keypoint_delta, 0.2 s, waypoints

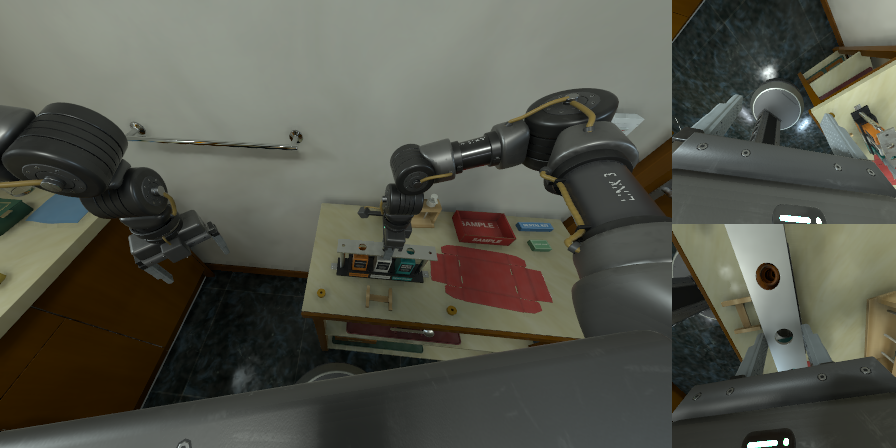R 152 573 360, 0 100 0, 10 0 100, 47. L -304 438 238, 0 100 0, 81 0 58, 110. Camera 1540, 0 79 62, 100 0 0

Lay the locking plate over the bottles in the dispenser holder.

R499505499501500514498500487 L500500500
